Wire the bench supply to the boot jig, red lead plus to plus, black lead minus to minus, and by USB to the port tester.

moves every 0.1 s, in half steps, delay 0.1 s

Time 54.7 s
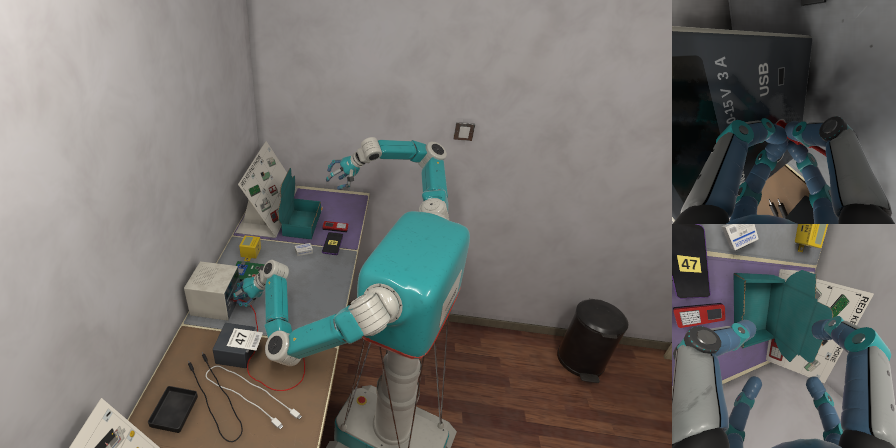C536 R503744667437574522452440564069t500458623i541500623m500541623r459500623e601725682 L415814565429570509558551564002t500511620i506500617m500495616r487500621e466794491

hold
hold
L501498497t500485491i485500489m500514490r526500482
L505498497t500489493i489500492m500510493r522500486
Lt500492495i494500496m500505497r517500490
L508498498t500499499i502500501m500496502r507500496
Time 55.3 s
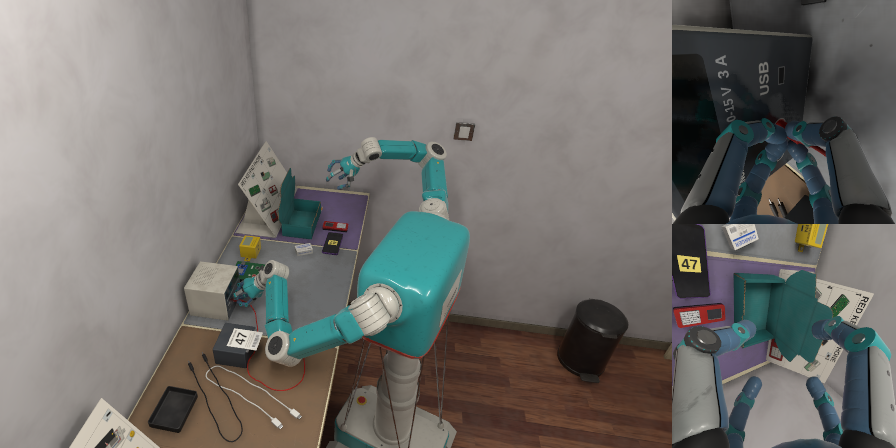C536 R503744668437574522452440564069t500458623i541500623m500541623r459500623e601725682 L415814564429570509558551564003t500511620i506500617m500495616r487500621e466794490

Lt500498499i501500501m500497502r508500496
L506500499500500500500t500497499i499500500m500499501r509500496
Lt500495498i497500499m500502499r510500495
Lt500494498i495500498m500504498r512500494
hold
L506498499t500500499i502500500m500498501r506500497
Lt500509501i513500503m500487504r494500500
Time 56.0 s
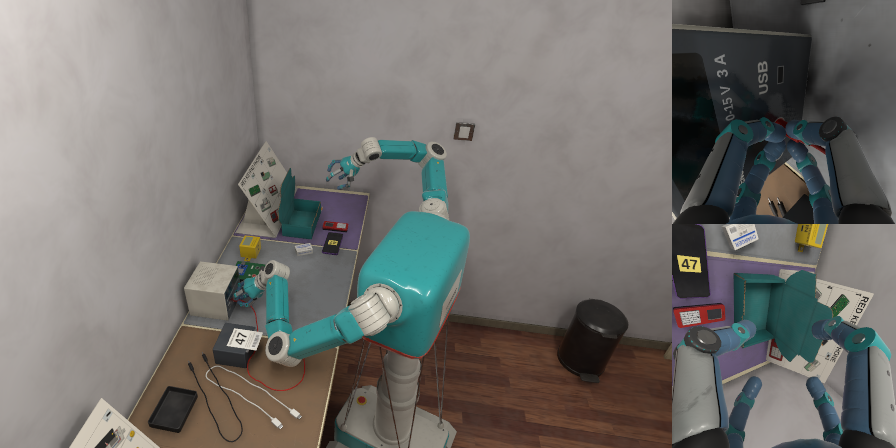C536 R503744668437574522452440564069t500458623i541500623m500541623r459500623e601725682 L416814564429569509557551564005t500512621i507500618m500493618r487500622e466794490

L508498498t500516502i520500504m500480505r486500501
L510498497t500516502i518500504m500481504r485500501
L508496498t500511501r487500501
L508496498t500504500r494500501
L513492498
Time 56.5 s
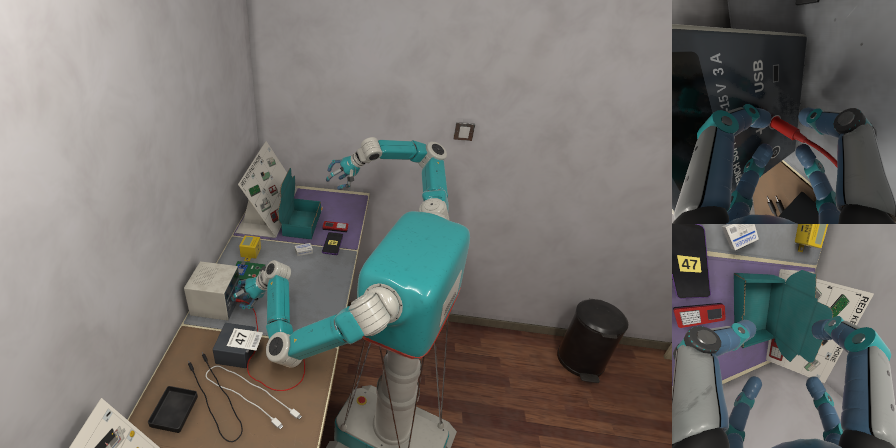C536 R503744667437574522452440564069t500458623i541500623m500541623r459500623e601725682 L417814564429570509558551564041t500528623i526500623m500474623r473500623e466795490

L517486499t500499500
L521478497r501500500
L527470496t500504500i506500500m500495500r496500500
L533460495t500506500m500494500r495500500
L538454495
